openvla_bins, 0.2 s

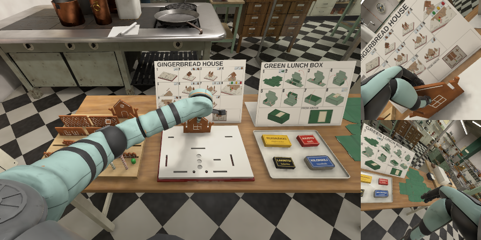R 503 47 237, 1 71 71, 73 -49 48, 81, tips 13 -10 103, 18 89 104, 3 90 105. L 74 -7 734, 5 67 74, 9 74 -67, 13, tips 13 -27 105, 18 -52 105, 3 -52 105. Base. Camera 1485, -1 -70 -71

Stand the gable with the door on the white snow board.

128 128 128 128 128 128 255 128 128 128 128 128 128 128 128 128 128 121 120 128 128 128 71 128 132 128 129 125 128 128 124 128 128 128 128
